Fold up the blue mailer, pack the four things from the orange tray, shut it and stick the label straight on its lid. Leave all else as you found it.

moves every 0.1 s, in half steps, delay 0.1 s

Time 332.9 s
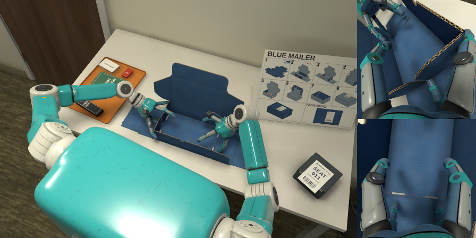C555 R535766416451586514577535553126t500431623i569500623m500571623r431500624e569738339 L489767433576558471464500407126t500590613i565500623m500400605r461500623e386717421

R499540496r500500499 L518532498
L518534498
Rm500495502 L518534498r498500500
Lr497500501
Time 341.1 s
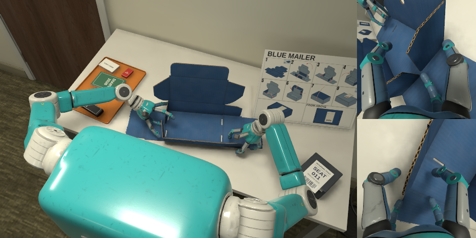C555 R564770410467594512533500594079t500453623i546500623m500546623r449500620e598736335 L487770433577558474468500405126t500568625i565500623m500403608r479500621e385721415

R522526473501506508500r482500501 L525514492498510502500 B503502514
R519526475501506508500r482500502 L524514495498510500500 B503502511
R517526478501504508500r482500502 L524514495498508500500 B502502509
R514526482r481500502 L522516498498508500500
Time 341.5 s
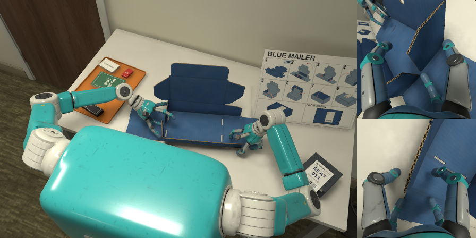C555 R566770409467594513534499594079t500453623i546500623m500546623r455500622e600737334 L488770433577558473467499406126t500568625i565500623m500403608r479500621e387721414

R510526485499502510500r480500501 L518516496
R506524485499504508500r477500501 L515514494500506500500
R503524486r474500500
R501524488r472500500 L508514495
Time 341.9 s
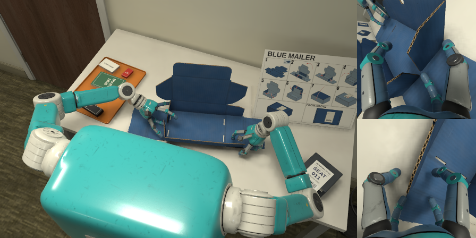C555 R567771408466593514536499593080t500453623i546500623m500546623r461500623e601737332 L490770433576558472466500406126t500568625i565500623m500403607r479500621e389721415

R501522488r470500499
Rr468500499
Rr467500498
Rr466500497
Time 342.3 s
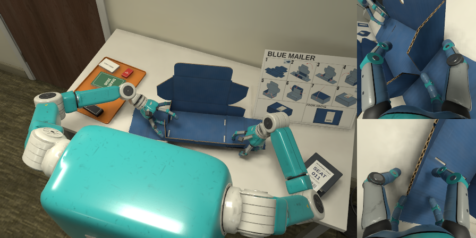C555 R567771408466593514535499594080t500453623i546500623m500546623r461500623e601737331 L491770433576558472466500406126t500568625i565500623m500403607r479500621e389722415

Rr465500497
Rr464500496
R504494500498500500500r463500496 L500500498500500500500 B500500500
R508482497496500496500r462500495 L497500492500502498500
